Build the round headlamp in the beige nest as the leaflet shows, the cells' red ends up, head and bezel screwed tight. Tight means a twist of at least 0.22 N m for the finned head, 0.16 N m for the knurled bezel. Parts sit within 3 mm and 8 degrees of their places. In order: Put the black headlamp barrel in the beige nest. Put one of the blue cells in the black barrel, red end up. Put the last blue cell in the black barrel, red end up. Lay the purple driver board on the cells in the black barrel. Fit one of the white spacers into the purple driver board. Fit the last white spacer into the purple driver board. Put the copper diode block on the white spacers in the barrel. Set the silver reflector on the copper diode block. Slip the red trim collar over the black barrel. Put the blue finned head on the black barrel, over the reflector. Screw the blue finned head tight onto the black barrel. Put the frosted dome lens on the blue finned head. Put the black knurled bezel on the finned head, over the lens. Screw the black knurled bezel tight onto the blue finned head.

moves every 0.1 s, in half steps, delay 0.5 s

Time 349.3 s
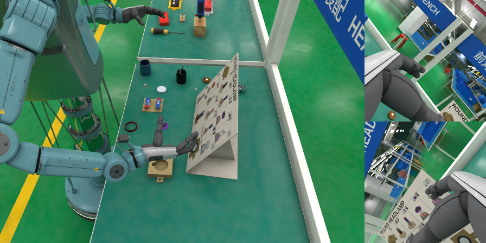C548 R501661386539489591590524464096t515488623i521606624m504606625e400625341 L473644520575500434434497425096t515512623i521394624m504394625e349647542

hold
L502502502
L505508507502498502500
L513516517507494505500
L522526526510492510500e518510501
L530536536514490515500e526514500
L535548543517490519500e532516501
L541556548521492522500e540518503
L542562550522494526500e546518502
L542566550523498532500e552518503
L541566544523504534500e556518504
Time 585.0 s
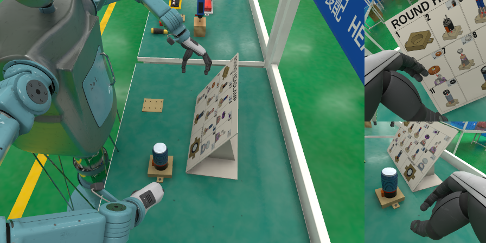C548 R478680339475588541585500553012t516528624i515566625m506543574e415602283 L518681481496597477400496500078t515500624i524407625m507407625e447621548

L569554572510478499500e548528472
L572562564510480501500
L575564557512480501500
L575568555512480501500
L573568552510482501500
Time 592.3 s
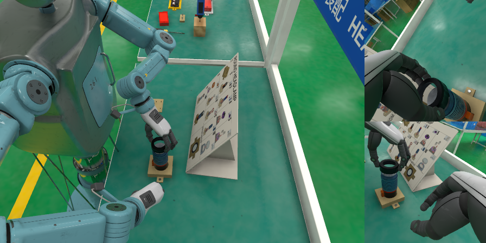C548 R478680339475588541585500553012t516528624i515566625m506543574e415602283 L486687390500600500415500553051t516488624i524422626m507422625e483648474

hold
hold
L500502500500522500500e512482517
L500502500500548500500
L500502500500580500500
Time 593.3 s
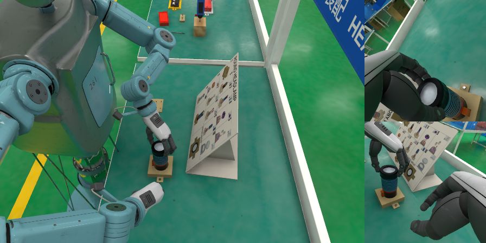C548 R478680339475588541585500553012t516528624i515566625m506543574e415602283 L486693390500600500425500566051t516488624i524422626m507422625e484647479

L500502500500582500500
L500502498500586500500e498514456
L498502498500594502500
L496504500500604502500
L496502500500610500500
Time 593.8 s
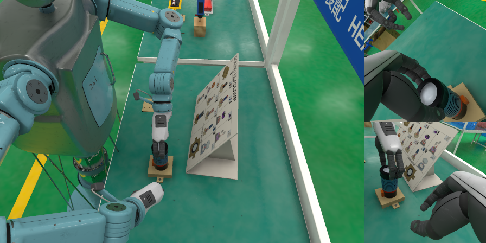C548 R478680339475588540585500553012t516528624i515566625m506543574e415602283 L485693390500600501501499600051t515488624i523422626m506422625e491631484

L496502500502614500500
L496502500502616500500
L496502500502606500500
L496502500502582500500
L498502500502554500500
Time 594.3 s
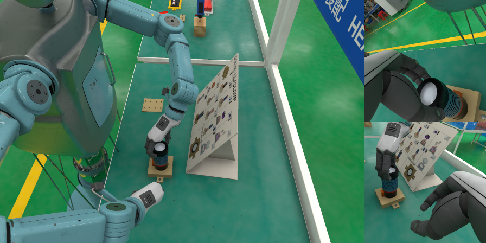C548 R478680339475588540585500553012t516528624i515566625m506543574e415602283 L485693390500600500574500568051t516488624i524422626m506422626e491632472

L498502500502528500500
hold
hold
Lt499486498i500507499m501506498
L500502500500498500500t500495500i500503500m500502500
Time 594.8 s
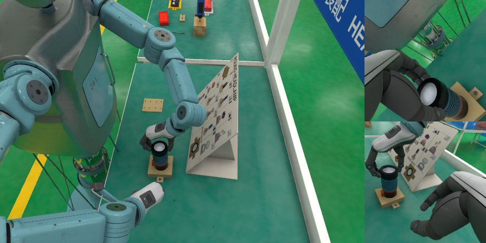C548 R478680339475588540585500553012t516528624i515566625m506543574e415602283 L485693390500600500598500482051t516488624i524422626m506422626e484630446

L502502498t500501500i500499500m500499500
L502502498500496500500t500501500
L500502498502478500500t500502500i500498500m500498500e507498513
L500502500502454500500t500502500i500498500m500498500
L502500502500428500500t500505500i499494500m500494500
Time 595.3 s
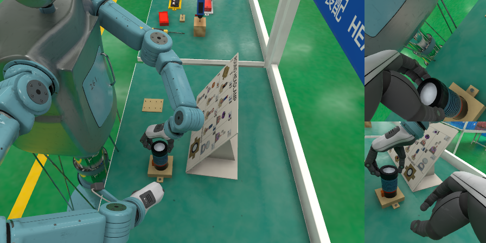C548 R478680339475588540585500553012t516528624i515566625m506543574e415602283 L485693391500600500596500471051t516488624i524422626m506422626e482629442

L500500502500408500500t500503500i499494500
L500500502500398500500t500501500e530514610
L500500500498396500500i500499500
L500498500498396500500t500499500
L500498500498398502500i501501500
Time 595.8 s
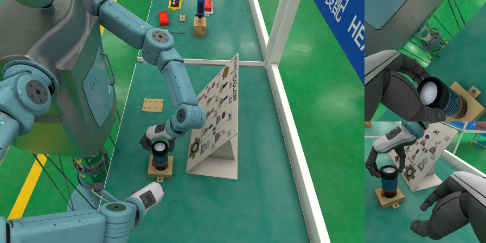C548 R478680339475588541585500553012t516528624i515566625m506543574e415602283 L485693390501600501599499487056t515491624i524419626m506419626e484629446

L498500502498406502500
L498500502500414502500
L498500500500418500500
L498500500500418500500e490520527
L498500500498416500500
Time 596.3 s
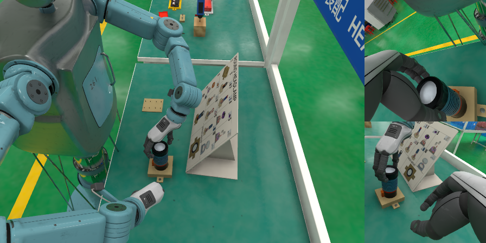C548 R478680339475588541585500553012t516528624i515566625m506543574e415602283 L486693390501600501572499569064t515493624i523414626m506414626e491633472

L502500500498408500500
L502498498500400500500
L502498498500396500500
L502498498500396498500
L502500500500396498500e463550425
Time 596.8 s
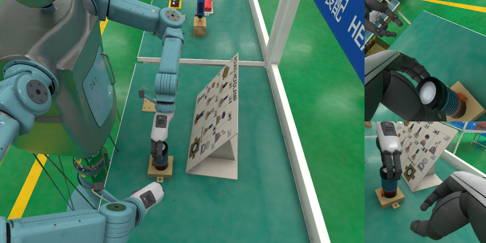C548 R478680339475588541585500553012t516528624i515566625m506543574e415602283 L485693391500600501502499600063t515492624i524415626m506414626e491633485

L500500500502398498500
L500500500502414500500
L498502500502436500500
L498502502502464500500
hold
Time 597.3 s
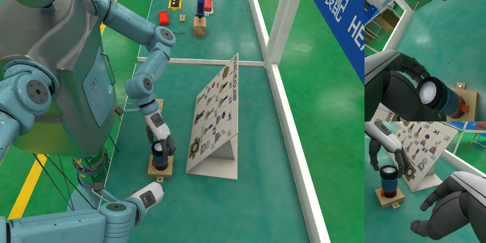C548 R478680339475588540585500553012t516528624i515566625m506543574e415602283 L485693391499600499424499565063t515492624i524415626m506414626e482649479

hold
hold
L500500498t500495500i500504500m500505500
L500500498500502500500
L502500498i500504500m500505500
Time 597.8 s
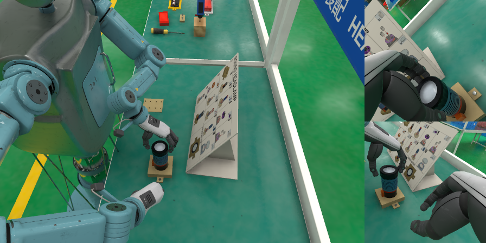C548 R478680339475588540585500553012t516528624i515566625m506543574e415602283 L485693391499600499400499504063t515492624i524415626m506414626e474657463

L502500500500506500500t500496500i499500500m500506500
L502500498500524500500t500496500i500499500e518486520
L502502498500546500500t499500500i500501500m500501500
L502502500500572500500t500495500i500504500m500502499
L502502500500592500500t500489499i500506499m500504498
L500500498500600500500t500486498i499507499m500506498e541450577
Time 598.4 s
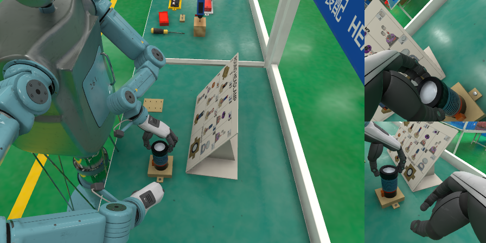C548 R478680339475588541585500553012t516528624i515566625m506543574e415602283 L485693391499600499400499504055t516488624i524418626m506418626e474657463

L500500498500602500500
L500500498500604502500t500486499i499506500m501507499
L500500498498602502500t500486499
L498500498498596502500
L500500498500588502500
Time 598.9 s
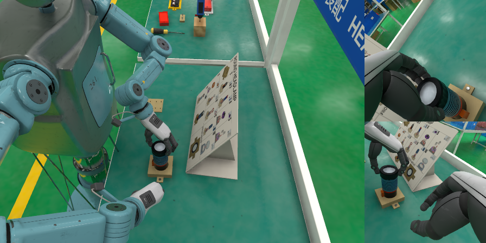C548 R478680339475588541585500553012t516528624i515566625m506543574e415602283 L486693390499600500414499551053t516487625i524420626m506420625e480652475

L500500498500584500500
L500500498498582500500
L498500498498584502500
L498500498500592502500
L496500498500600500500
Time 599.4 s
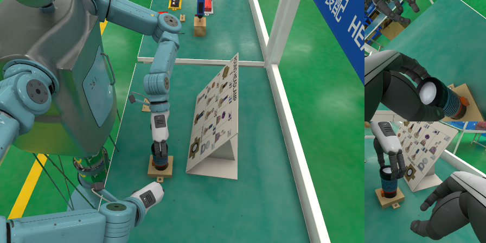C548 R478680339475588540585500553012t516528624i515566625m506543574e415602283 L485693390499600501488499599051t515487625i524420626m506420625e490635485

L494500499500604500500
L494500501500606500500
L496500500500606500500
L496500500502600502500
L496500502502582502500
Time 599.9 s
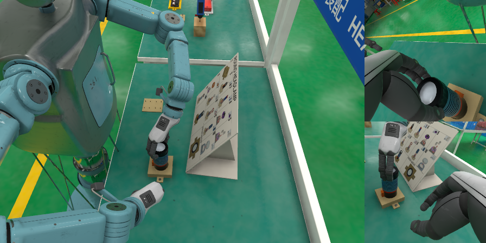C548 R478680339475588540585500553012t516528624i515566625m506543574e415602283 L486693390500600501560499580051t516487625i524420626m506421625e491631475

L496500502502562500500
L496500502502534500500
hold
hold
Lt500487498
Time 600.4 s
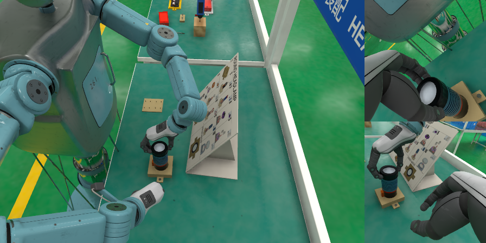C548 R478680339475588540585500553012t516528624i515566625m506543574e415602283 L485693390500600500600500500051t516487625i524420626m506421625e486630450

L498500500t500494500i500503500m500503500
L500500500500500500500t500501500i500499500m500499500
hold
L502500500500496500500t500501500i500498500m500498500
L502500500500476500500t500501500i500497500m500498500
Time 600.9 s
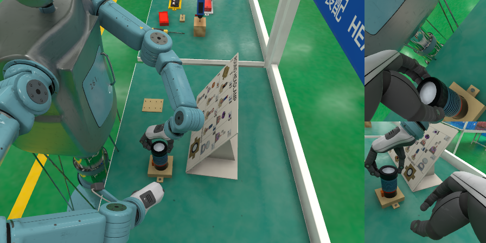C548 R478680339475588540585500553012t516528624i515566625m506543574e415602283 L485693390501600501596500473051t516487625i524420626m506421625e482629442

L502500500500454500500t500503500i500496500m500496500
L502502502500428500500t499504500i500496500m500496500
L500502502500408500500
L500500502500400502500t499501500e526520608
L502498502498398502500
L502500502498396500500
L500500502500396500500
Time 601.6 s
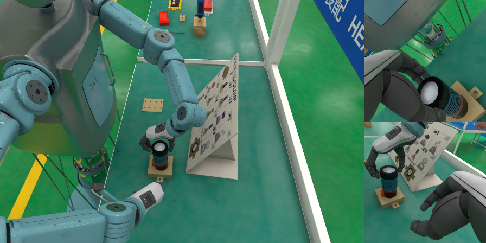C548 R478680339475588541585500553012t516528624i515566625m506543574e415602283 L485693390501600501600499495059t516491625i524416626m506417626e484630447

L498500502500400500500
L498500500498402502500e485526560
L498500500498402502500e470558545
L500500500498402500500
L502498500500400498500
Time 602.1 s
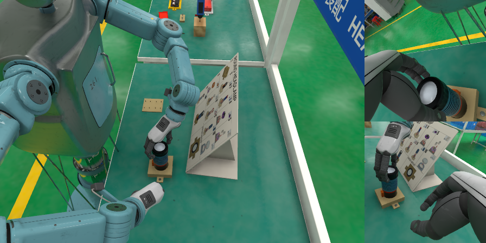C548 R478680339475588541585500553012t516528624i515566625m506543574e415602283 L486693390500600501565499576063t515493625i524414626m506415626e490635473

L502498500500398500500
L500500500500396500500e464552461
L500500498500396498500
L502500498500396498500
L500502500502398500500e458540415
